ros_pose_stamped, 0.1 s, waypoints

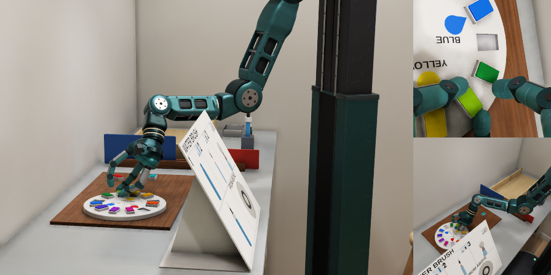R 596 100 47, 64 -1 -77, 37 -87 32, 31, tips 0 -25 153, 18 10 151, -23 13 153. Camera 887 1880 567, -28 -94 -21, -96 29 1
pose: {position: {x: 0.5957, y: 0.1000, z: 0.0467}, orientation: {x: 0.910, y: 0.235, z: 0.330, w: 0.091}}
gripper: {position: 0.0314}
thumb: {thumb_x: 0.0000, thumb_y: -0.0251, thumb_z: 0.1528}
index: {index_x: 0.0177, index_y: 0.0102, index_z: 0.1512}
middle: {middle_x: -0.0229, middle_y: 0.0132, middle_z: 0.1525}

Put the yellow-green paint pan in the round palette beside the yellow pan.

pose: {position: {x: 0.5958, y: 0.0999, z: 0.0471}, orientation: {x: 0.912, y: 0.228, z: 0.328, w: 0.094}}
gripper: {position: 0.0350}
thumb: {thumb_x: 0.0000, thumb_y: -0.0276, thumb_z: 0.1529}
index: {index_x: 0.0182, index_y: 0.0107, index_z: 0.1507}
middle: {middle_x: -0.0252, middle_y: 0.0144, middle_z: 0.1526}
